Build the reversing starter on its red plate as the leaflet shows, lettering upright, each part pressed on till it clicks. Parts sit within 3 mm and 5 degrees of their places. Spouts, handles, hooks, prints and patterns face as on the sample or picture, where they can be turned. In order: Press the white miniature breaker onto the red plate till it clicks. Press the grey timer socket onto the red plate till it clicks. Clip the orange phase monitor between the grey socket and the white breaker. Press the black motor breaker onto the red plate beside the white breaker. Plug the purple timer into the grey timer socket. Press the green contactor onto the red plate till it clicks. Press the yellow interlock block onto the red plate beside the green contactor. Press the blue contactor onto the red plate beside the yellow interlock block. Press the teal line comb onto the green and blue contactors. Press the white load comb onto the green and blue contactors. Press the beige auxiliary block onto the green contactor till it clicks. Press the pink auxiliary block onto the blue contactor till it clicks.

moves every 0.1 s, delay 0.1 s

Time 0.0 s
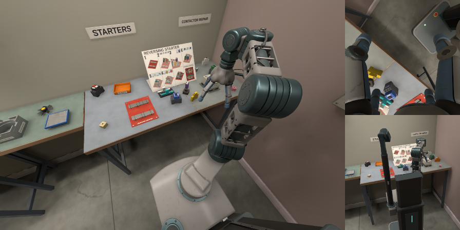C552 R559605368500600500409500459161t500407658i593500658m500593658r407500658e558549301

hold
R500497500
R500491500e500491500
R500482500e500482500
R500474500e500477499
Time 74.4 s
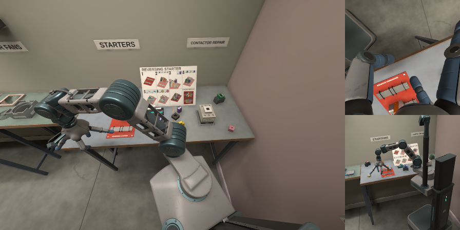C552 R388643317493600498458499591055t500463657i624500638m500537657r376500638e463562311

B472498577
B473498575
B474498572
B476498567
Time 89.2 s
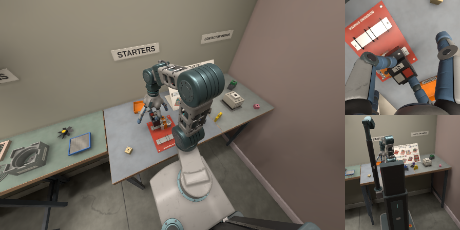C552 R472641359490599492439500579040t500471656i597500656m500529657r402500655e520549312

R501528500
R501526500
R501519499
R500512499
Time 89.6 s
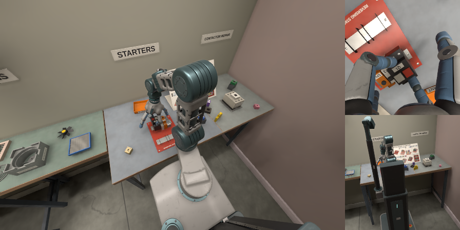C552 R472652359490599492439500579040t500471656i597500656m500529657r402500655e516549316

R500508500
R500507500
R500508500
R501509500
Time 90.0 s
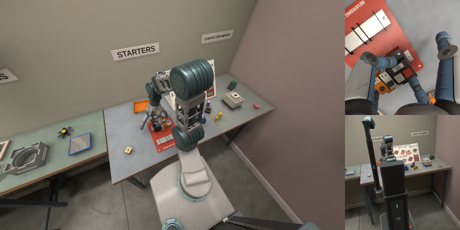C552 R472657359490599492439500579039t500471656i597500656m500529657r402500655e514550319

R501512500
R500515500
hold
hold
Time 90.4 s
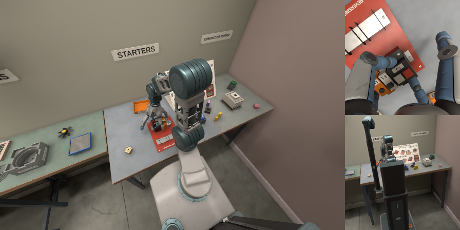C552 R472658360489599493439499579039t500471655i597500656m500529656r402500655e513550321

hold
R500506500
R500500500
R500497500
R500496499500500500500
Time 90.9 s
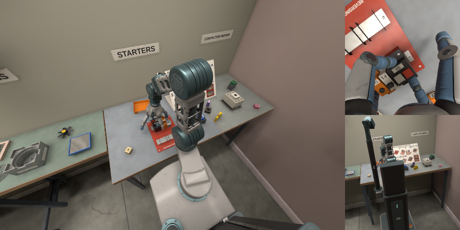C552 R472658359489599492439500579039t500471655i597500656m500529656r402500655e514550319

R500496500
R500496500
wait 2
R500499500t500514494m500479490
Rt500500499m500500499
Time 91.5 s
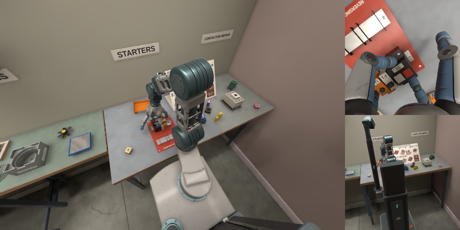C552 R472658359489599492439500580039t500471656i597500656m500529656r402500655e514550319

R500499500t500498500m500502500
Rt500497500m500503500
Rt500498500
hold
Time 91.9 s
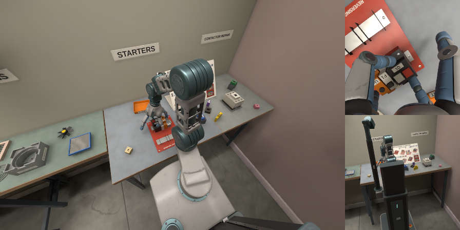C552 R472658359489599492439499580045t500468656i597500656m500532656r402500655e514550319

Ri503500498m500502500r497500498
R500495500t500498501i514500492m500503501r487500493
R500487500t500497501i515500491r482500489
R500473499t500497501i515500491m500502501r484500490
R501463499i513500491r488500491
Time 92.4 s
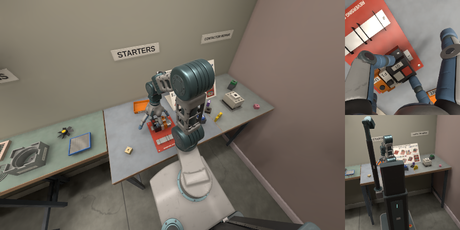C552 R472655359489599492439499579051t500465657i608500650m500535657r392500650e515549317

R500458500i511500492m500501500r491500493
R500459500i508500493m500501500r493500494
R500469500
R500481500
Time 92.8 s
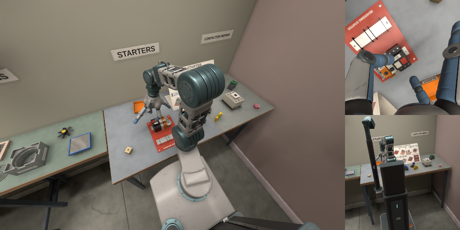C552 R472638359489599493439499580054t500464657i621500641m500536657r379500640e520549310

R500491500
hold
hold
hold
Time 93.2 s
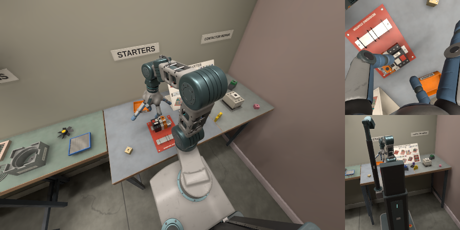C552 R472633359489599493439499579054t500464657i624500639m500537657r377500638e521549309

B500500499
B496500494
B489500483
B481500471
R502499500 B474501459
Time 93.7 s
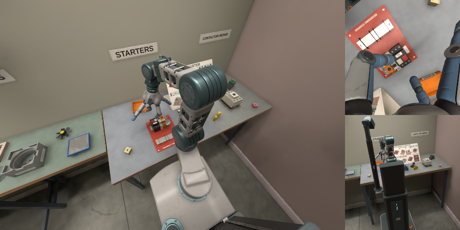C552 R472633359490599492439500579054t500464657i624500638m500537657r377500638e521549309

B468501450
B463502442
B459502436
B455503430
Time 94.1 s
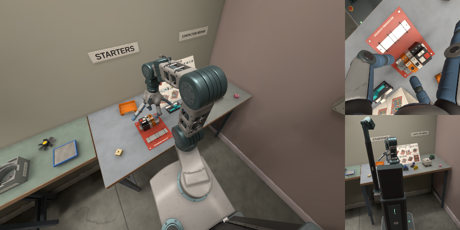C552 R472633359490599492439500579054t500464657i624500638m500537657r376500638e521549309

R501500500 B453503427
B452503426
B452503427
B453503428
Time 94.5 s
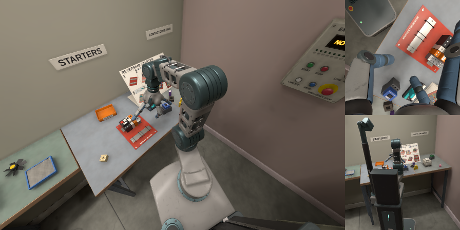C552 R472633359489599492439500579054t500464657i624500638m500537657r376500638e521549309

B456503432
B460503439
R499500500 B466502447
B472502457
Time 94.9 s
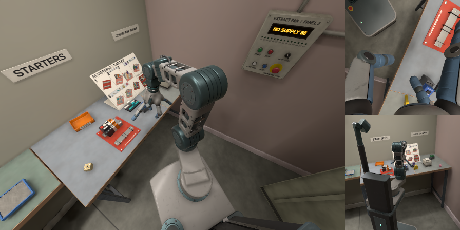C552 R472633360489599492439500579054t500464657i624500638m500537657r376500638e521549309

B478501467
R499501500 B484501479
B492501490
R498500500 B501501494
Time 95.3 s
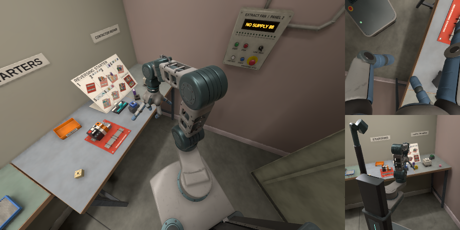C552 R472633359489599492439499579054t500464657i624500638m500537657r376500638e520549309

B511501489
B520500477
B529500465
R501501502 B538499456
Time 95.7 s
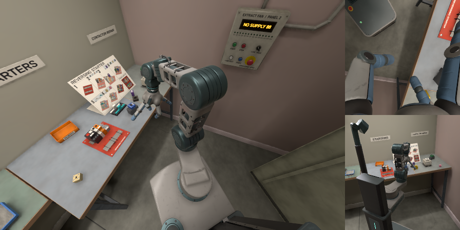C552 R472633359489599493439499579054t500464657i624500638m500537657r376500638e521549310

B546498448
B552497441
R501500501 B558497437
B562496434
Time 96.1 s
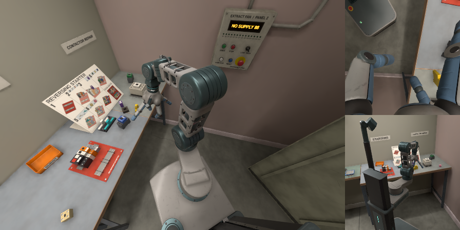C552 R472633359489599493439500579054t500464657i624500638m500537657r376500638e521549309

B565495431
B567495430
B567495432
B565495434
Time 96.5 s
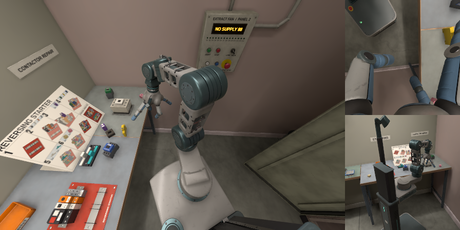C552 R472633359489599492439500579054t500464657i624500638m500537657r376500638e521549313

B562495437
B557496443
B552497450
B545497457
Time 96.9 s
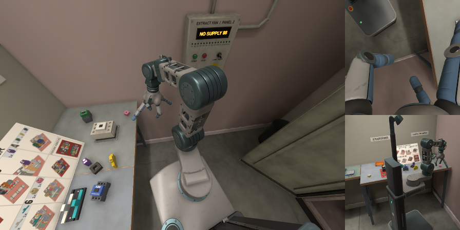C552 R472633359489599492439500579054t500464657i624500638m500537657r376500638e521549309

B537498464
B528498473
R500499498 B519499483
B510499492
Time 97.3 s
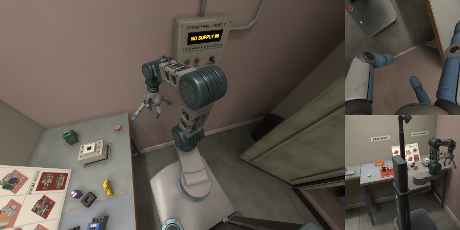C552 R472633359489599492439500579054t500464657i624500638m500537657r376500638e521549309

B503499500
B500499506
B501499513
R499500500 B503499520
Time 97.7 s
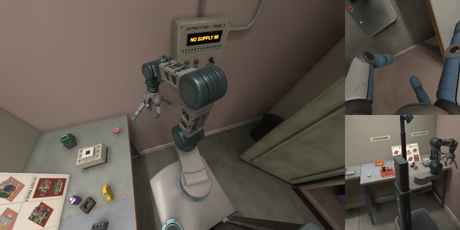C552 R472633359489599492439500579054t500464657i624500638m500537657r376500638e521549309

B504499528
B505499536
B506499542
R499500500 B507499548
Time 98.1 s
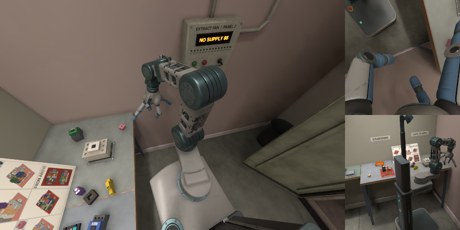C552 R472633359489599492439500579054t500464657i624500638m500537657r376500638e520549309

B508499554
B508499560
B509499566
R500500499 B510500571
